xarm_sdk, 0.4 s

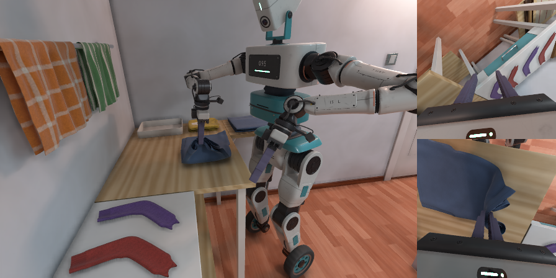R 430 -90 907, 5 -14 -99, 30 95 -11, 10. L 413 298 915, 57 -3 -82, 62 67 41, 55. Base. Camera 805 778 1322, -40 -83 -40, -89 46 -6
right.set_servo_cartesian([430.4, -90.2, 907.3, -173.5, 5.3, 163.0])
right.set_gripper_position(66)
left.set_servo_cartesian([413.2, 297.8, 915.1, 153.7, 23.6, 126.4])
left.set_gripper_position(365)
base.move(0.0, 0.0, 0.0)

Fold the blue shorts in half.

right.set_servo_cartesian([419.2, -125.5, 942.3, -176.2, 6.9, 162.7])
right.set_gripper_position(36)
left.set_servo_cartesian([413.3, 298.0, 915.1, 153.7, 23.5, 126.4])
base.move(-0.1, 0.0, 0.0)
